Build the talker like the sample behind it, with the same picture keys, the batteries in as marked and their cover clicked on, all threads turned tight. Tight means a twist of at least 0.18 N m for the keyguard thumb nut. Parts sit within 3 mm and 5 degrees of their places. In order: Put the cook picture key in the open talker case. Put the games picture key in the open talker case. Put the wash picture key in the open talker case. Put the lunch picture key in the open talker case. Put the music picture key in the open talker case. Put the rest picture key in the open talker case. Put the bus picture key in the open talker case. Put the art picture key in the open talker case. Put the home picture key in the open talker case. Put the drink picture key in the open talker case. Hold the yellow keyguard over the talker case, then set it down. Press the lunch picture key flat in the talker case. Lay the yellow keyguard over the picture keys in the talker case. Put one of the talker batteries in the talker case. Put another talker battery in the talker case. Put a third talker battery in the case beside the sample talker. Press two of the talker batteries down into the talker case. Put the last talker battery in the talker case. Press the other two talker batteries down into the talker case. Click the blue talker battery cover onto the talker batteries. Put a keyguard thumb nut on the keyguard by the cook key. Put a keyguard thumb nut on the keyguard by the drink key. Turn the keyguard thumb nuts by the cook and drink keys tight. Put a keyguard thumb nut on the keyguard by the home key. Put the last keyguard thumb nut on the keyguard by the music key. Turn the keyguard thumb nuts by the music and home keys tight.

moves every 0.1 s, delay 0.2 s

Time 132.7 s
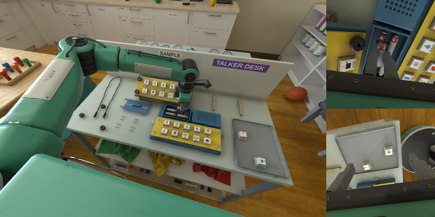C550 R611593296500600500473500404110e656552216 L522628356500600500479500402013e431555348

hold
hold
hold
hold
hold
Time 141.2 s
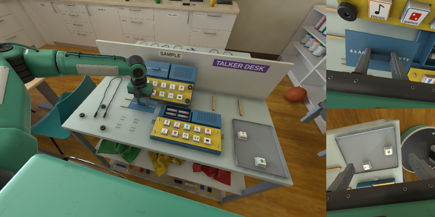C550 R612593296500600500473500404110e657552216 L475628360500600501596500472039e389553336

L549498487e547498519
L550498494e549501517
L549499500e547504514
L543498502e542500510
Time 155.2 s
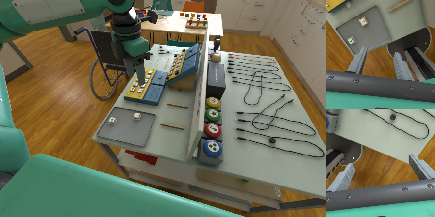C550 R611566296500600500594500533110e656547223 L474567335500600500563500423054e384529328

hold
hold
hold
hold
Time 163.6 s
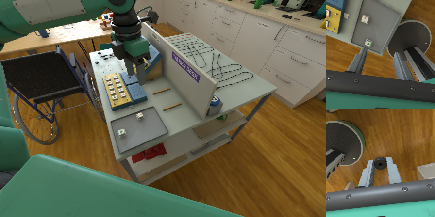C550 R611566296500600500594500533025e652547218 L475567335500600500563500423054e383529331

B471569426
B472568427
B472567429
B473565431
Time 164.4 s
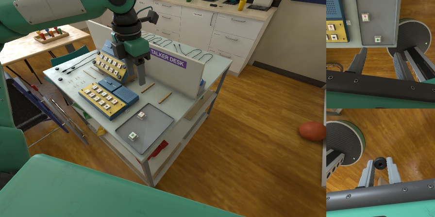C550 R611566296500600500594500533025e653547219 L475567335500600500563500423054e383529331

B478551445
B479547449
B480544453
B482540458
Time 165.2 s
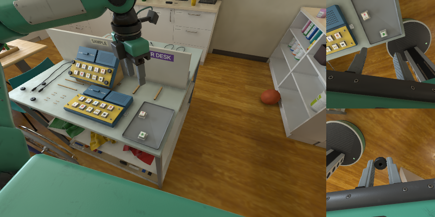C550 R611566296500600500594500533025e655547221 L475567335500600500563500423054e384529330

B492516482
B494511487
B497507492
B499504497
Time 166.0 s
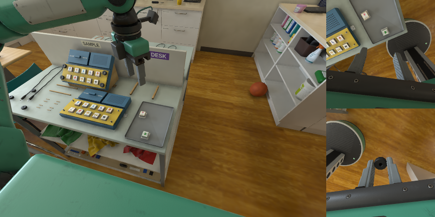C550 R610567296500600500594500533025e654547223 L474567335500600500563500423054e382529329

B501538500
B501545500
B501551500
B500557500
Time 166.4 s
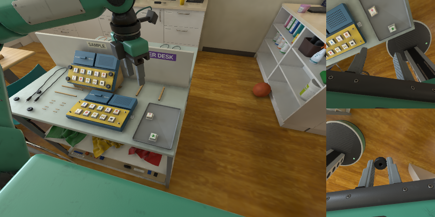C550 R610566296500600500594500533025e653547224 L474567335500600500563500423054e381529329

B500562500
B500566500
B501569500
B501571500
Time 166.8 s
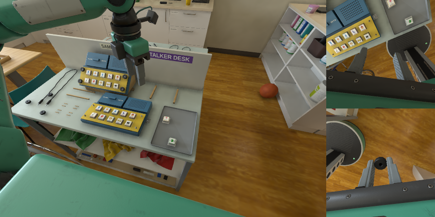C550 R610566296500600500594500533025e652547224 L474567335500600500563500423054e380529329

B501572500
B500573501
B500571501
B501569500
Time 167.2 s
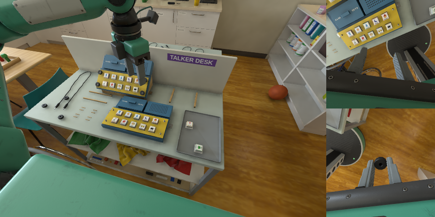C550 R611566296500600500594500533025e652547224 L475567335500600500563500423054e380529329

B501566500
B501562500
B501557500
B501551500
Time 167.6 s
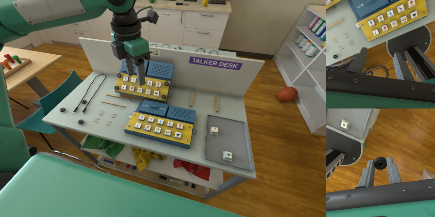C550 R611566296500600500594500533025e653547223 L475567335500600500563500423054e381529329

B500544500
B500537500
B500530500
B500522500
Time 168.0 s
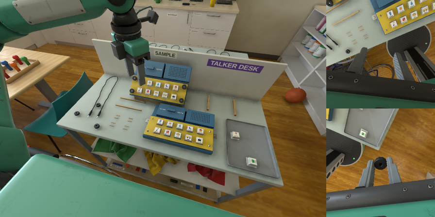C550 R611566296500600500594500533025e655547223 L475567335500600500563500423054e383529329

B500513500
hold
hold
hold
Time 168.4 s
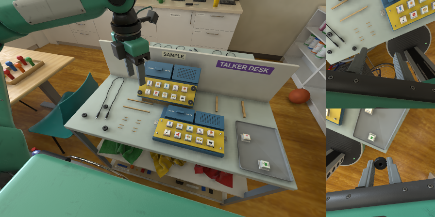C550 R611566296500600500594500533025e657547222 L475567335500600500563500423054e385529328

hold
hold
R496501500
R488511501500497500500
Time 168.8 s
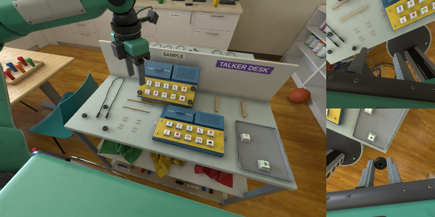C550 R610566296500600500594500533025e656547223 L475567335500600500563500423054e384529329

R478523503500494500500
R469533505500493500500
R464539505500492500500
R462541505500491500500
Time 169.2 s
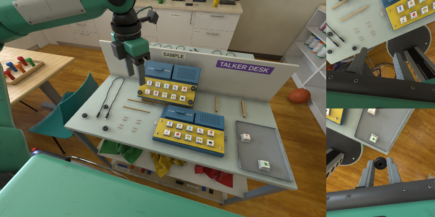C550 R604573297500600500593500538025e656549227 L475567335500600500563500423054e384529329

R461541506500490501500e495506528
R461541506500490501500
R462541505500491500500
R462541506501491500500
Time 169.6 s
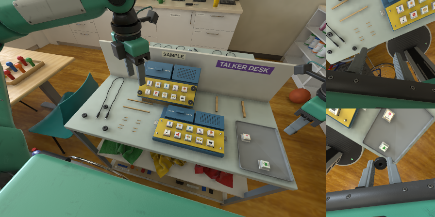C550 R588591300500600500587500550025e654552238 L475567335500600500563500423054e384529328

R462541506501490500500
R462541506500490501500
R463540506500491501500
R466536505500492500500e482517535
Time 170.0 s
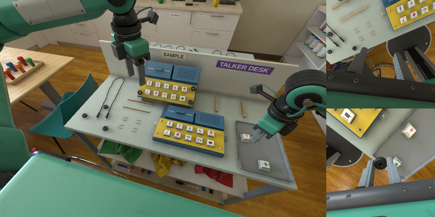C550 R572609303501600500578500562025e649560254 L475567335500600500563500423054e384529328

R471530504501493500500e483514529
R480521503501495500500
R488513501500497500500
R495505499
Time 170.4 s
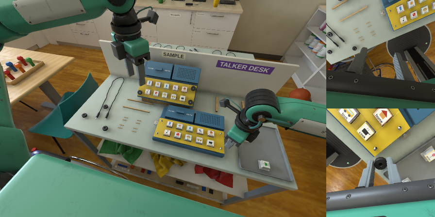C550 R559624306500600500571500570025e642566266 L475567334500600500563500423054e384529328

R498501499
hold
hold
hold
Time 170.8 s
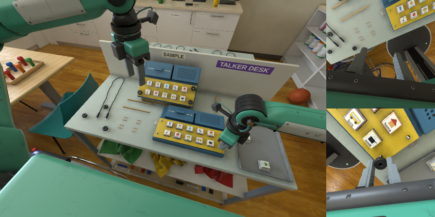C550 R557627306501600500570500572025e641567268 L475567335500600500563500423054e384529328

hold
R501499499
R502499499
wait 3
R500506499
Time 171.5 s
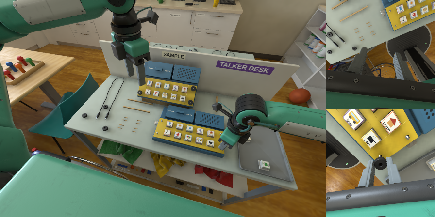C550 R557627306501600500570500572025e641567268 L475567335500600500563500423054e384529328

R500512499
R499512499
R499509500
hold
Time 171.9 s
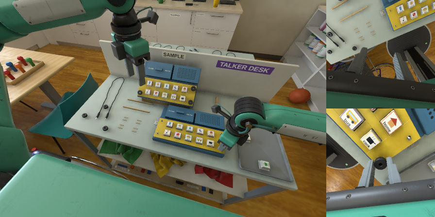C550 R557630306501600500570500572025e641569268 L475567335500600500563500423054e384529328

R500505500
hold
R501505500501500501500
hold
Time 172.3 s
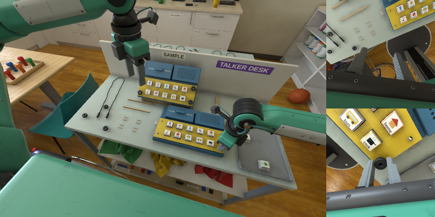C550 R557631306501600499570500572025e641569268 L475567335500600500563500423054e384529329

hold
R501500500
R501501501500504499500
R501502501500522499500
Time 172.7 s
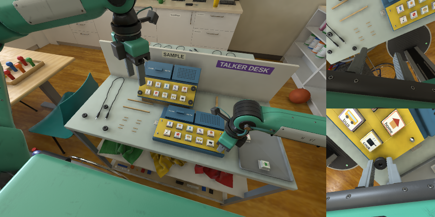C550 R557632306499600500570500572025e642570267 L475567335500600500563500423054e384529328

R501502501501542499500
R501502501501552499500
R501502501500554499500e499506500
R501502501500555499500
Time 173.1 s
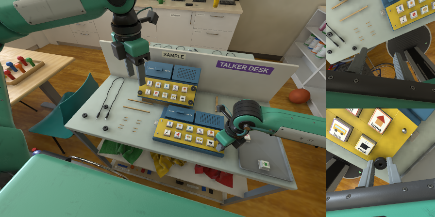C550 R557632306500600500595500530025e641573267 L475567335500600500563500423054e384529329

R501502501500555499500
R501502501501555499500
R501501501501555499500
R501501501500555499500
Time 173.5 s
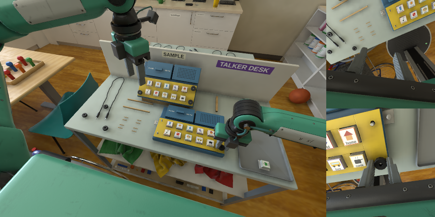C550 R557632306500600500588500453025e641575266 L475567335500600500563500423054e384529329

R501501501500555499500e498506500
R501501501500554499500
R500501501500554499500
R500501501500555499500
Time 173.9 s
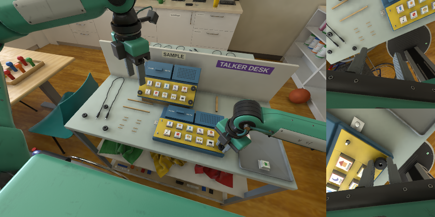C550 R557632306499600500529500404025e641578266 L475567335500600500563500423054e384529329

R500501501500555499500
R500501501500555499500
R500501501500555499500e500507499
R500501501500555499500
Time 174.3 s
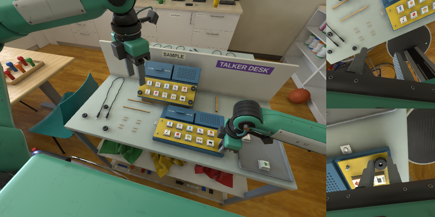C550 R557632306500600500452500412025e640582265 L475567335500600500563500423054e384529329

R500501501500555500500
R500501501500555500500
R500501501501555499500
R500501501501555499500
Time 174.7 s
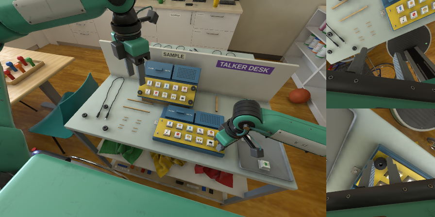C550 R557632306500600499404500473025e640585264 L475567335500600500563500423054e384529329

R500501501500554499500e498508499
R500501501500554499500
R500501501500555499500
R500501501500555499500
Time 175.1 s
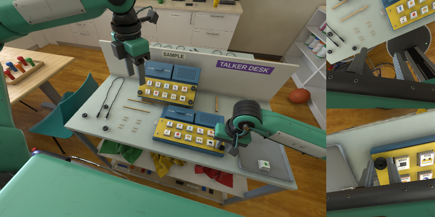C550 R557632306500600500413500549025e639589264 L475567335500600500563500423054e384529329

R500500501500555499500
R500500501500555499500
R500500501500551499500e497508499
R500500501500532499500
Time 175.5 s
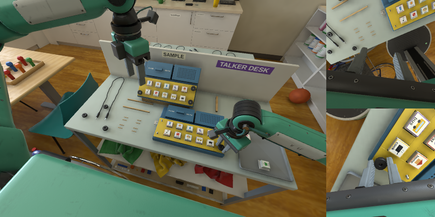C550 R557632306500600500474500597025e638594262 L475567335500600500563500423054e384529329

R500500501500513499500
hold
hold
L492512499500497500484
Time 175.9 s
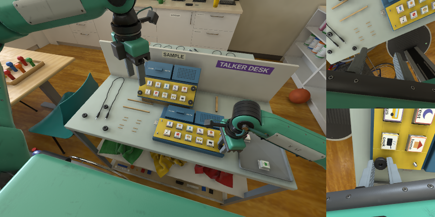C550 R557633306500600500502500600025e637595262 L475567335500600500563500423054e384529329

L484525500500494500500
L476536500500492500500
L473541500500491500500
L471544499500491500500
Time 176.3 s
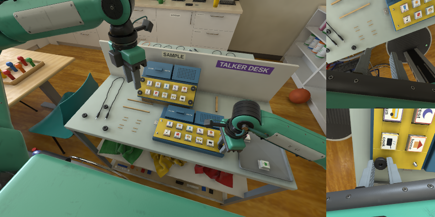C550 R557633306500600500503500600025e637595262 L469576335500600500569500427038e378535326

L471544499500491500500
L472544500500490500500e475521480
L472544500500490500500e475519478
L472544500500490500500e477521478
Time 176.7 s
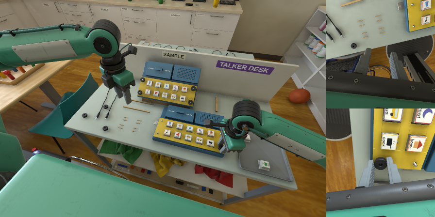C550 R557632306500600500503500600025e637595262 L457595335500600500578500438038e366545318

L472544499500490500500e478518477
L471544500500490500500
L471543500500491500500
L469541500501491500500
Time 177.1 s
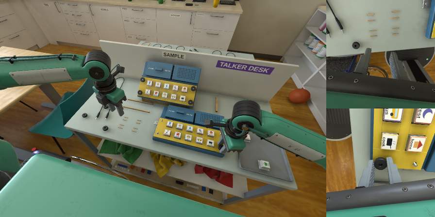C550 R557632306500600500503500600025e637595262 L445614336500600499587499450038e357553308

L467537500501490500500
L467529500500491500500
L470521500500493501500
L478513500500495501500
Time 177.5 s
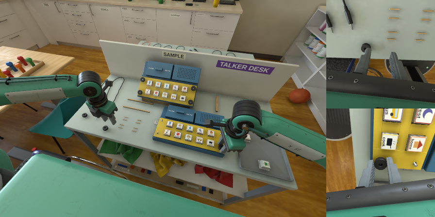C550 R557632306500600500503500600025e637595263 L431630336501600500593499463038e349558297

L487507499500497500500
L494502499
L498500500
hold
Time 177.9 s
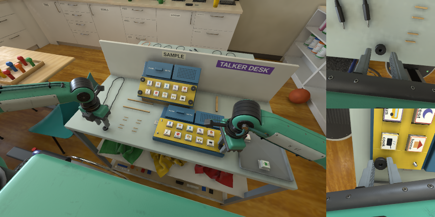C550 R557632306500600500503500600025e637595263 L425634336500600499594499467038e346559291

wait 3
L501499499
L502499499
hold
L501499500
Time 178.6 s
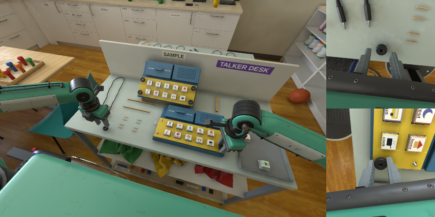C550 R557632306501600500503500600025e637595263 L425634336500600500594500467038e346559291

hold
hold
L500507498
L501514498
